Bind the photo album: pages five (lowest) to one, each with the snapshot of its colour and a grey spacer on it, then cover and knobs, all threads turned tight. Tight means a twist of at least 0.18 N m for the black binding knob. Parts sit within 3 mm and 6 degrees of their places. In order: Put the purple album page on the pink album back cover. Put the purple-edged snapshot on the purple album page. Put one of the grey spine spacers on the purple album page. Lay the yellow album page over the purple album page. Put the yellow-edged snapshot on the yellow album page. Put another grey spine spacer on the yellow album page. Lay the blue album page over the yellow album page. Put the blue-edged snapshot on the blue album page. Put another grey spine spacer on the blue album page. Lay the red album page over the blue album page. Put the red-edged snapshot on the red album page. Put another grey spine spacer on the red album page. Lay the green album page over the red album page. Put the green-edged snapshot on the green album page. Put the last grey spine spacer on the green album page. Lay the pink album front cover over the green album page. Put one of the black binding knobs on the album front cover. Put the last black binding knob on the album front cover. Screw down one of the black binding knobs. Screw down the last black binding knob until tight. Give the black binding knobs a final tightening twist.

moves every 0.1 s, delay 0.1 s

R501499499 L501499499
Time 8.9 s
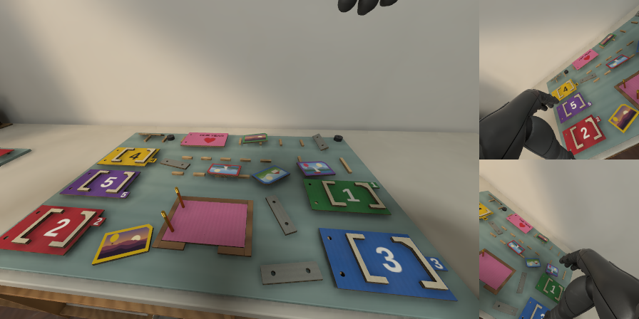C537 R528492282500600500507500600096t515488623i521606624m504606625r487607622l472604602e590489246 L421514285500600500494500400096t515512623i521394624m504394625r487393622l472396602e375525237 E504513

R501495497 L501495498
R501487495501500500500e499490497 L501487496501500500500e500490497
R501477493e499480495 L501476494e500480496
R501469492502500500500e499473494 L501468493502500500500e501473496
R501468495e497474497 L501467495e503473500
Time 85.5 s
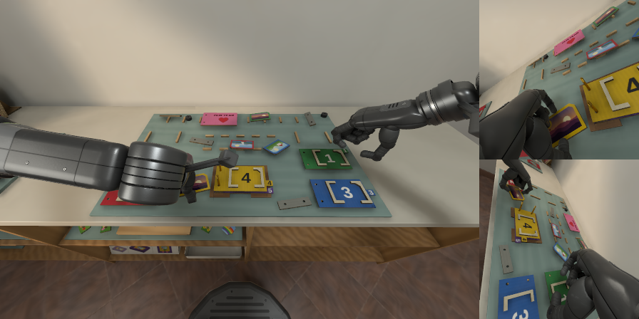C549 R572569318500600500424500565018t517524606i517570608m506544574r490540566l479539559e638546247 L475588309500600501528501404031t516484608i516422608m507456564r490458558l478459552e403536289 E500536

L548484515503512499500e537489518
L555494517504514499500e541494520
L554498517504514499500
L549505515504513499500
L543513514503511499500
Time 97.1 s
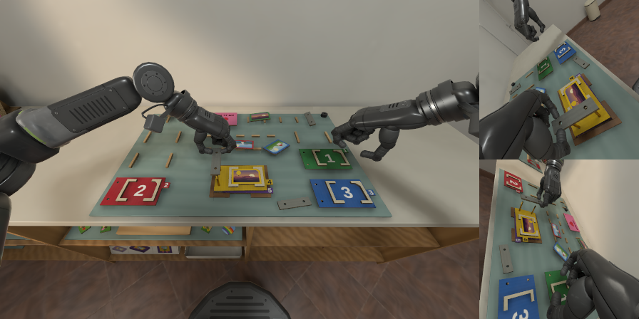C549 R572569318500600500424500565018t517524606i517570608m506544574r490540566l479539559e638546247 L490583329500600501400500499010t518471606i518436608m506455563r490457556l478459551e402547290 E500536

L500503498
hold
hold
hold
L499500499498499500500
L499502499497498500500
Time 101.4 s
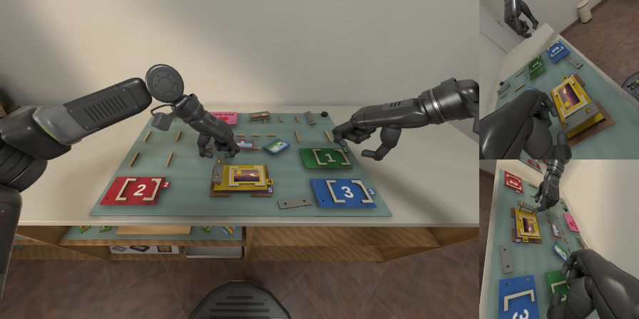C549 R572568317500600500424500565018t517524606i517570608m506544574r490540566l479539559e638545247 L490583328491599492400491500016t517475606i517431608m506456573r490459563l478461558e407546293 E500536

L501497499494503509500r500500502e519488509
L499498499497502507500r500500502l500500501
hold
hold
hold
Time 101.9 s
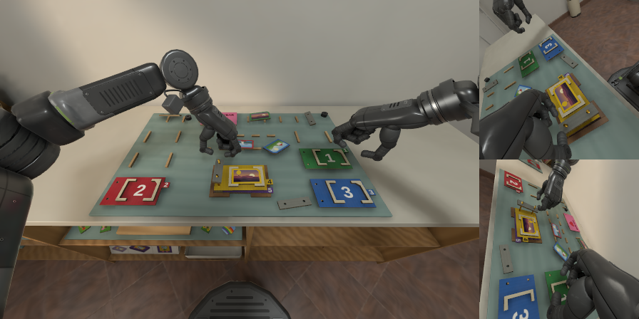C549 R572568317500600500424500565018t517524606i517570608m506544574r490540566l479539559e638546247 L490583328481597486402481504016t517475606i517431608m506457574r490459566l479461560e413542295 E500536

hold
L499506499
L499513499500500499500
L499519499
L499519500
L499515500
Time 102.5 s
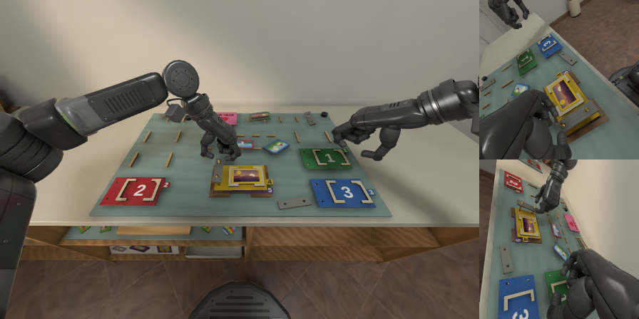C549 R572568317500600500424500565018t517524606i517570608m506544574r490540566l479539559e638545247 L490589328482597486402482504016t517475606i517431608m506457574r490459566l479461560e412546295 E500536

L500511499
L500505499
hold
hold
Lt501495500i501505500
hold
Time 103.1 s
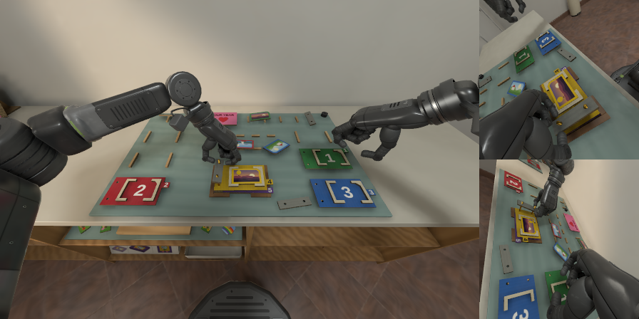C549 R572568317500600500424500565018t517524606i517570608m506544574r490540566l479539559e638546247 L490592328482597486402482504016t517475606i517431608m506457574r490459566l479461560e412548296 E500536

Lt500496500i501506500
Lt499503500i500505500
Li500505500
Li501506500
Li501506500
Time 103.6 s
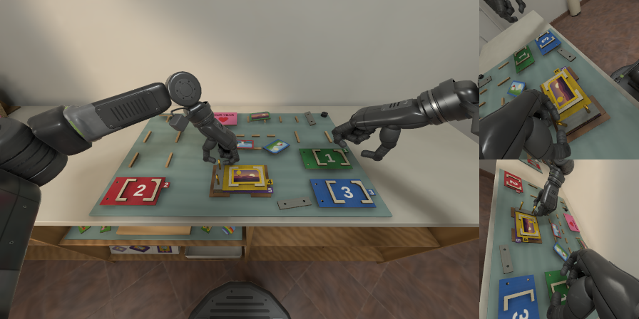C549 R572568317500600500424500565018t517524606i517570608m506544574r490540566l479539559e638546247 L490592328482597486402482504010t517473606i518439608m506457574r490459566l479461560e412548296 E500536

Li501506500
Li500506499
Lt500497499i500502498r500500499
Lt501494498i501503497m500500498r500500497l500499498
Lt501493498i501504497m500500497l501500497
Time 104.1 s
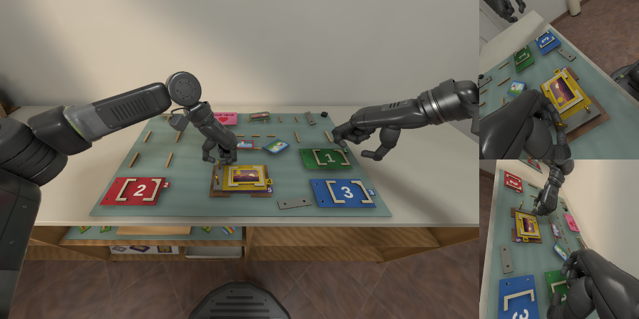C549 R572568317500600500424500565018t517524606i517570608m506544574r490540566l479539559e638545247 L490592328482597486402482504006t517473606i519447607m506457574r490459566l479461560e412548295 E500536

Lm500500497r500500497l501499497
Lt500497500i500504499m500500497r500500497l501499497
Lt500497500i500504499m500500497r500500497
Li501505499m500500497r500500497l500500498
Lt501497499i501506497m500500497r500500497l500500498
